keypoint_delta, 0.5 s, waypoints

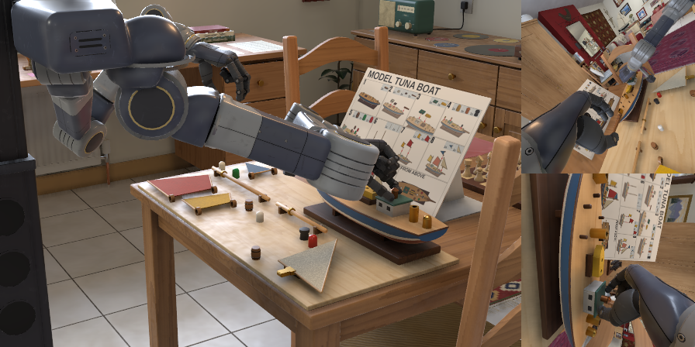R 258 528 1435, 67 64 -37, 48 0 88, 16, tips 15 25 125, 15 69 126, 6 43 72, -10 41 65, -22 40 58. L -69 388 1659, 32 94 -11, -89 34 30, 30, tips 15 -24 124, 24 -70 125, 7 -70 126, -10 -40 66, -21 -39 59. Base. Camera 651, 0 32 95, 100 1 0

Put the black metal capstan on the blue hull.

R499469501500501504496501496t500500500i500499499m500500502r500498501l501499502 L500500500504499499496502501t500499500i500500500m500500500r500500500l500500500 B500500500
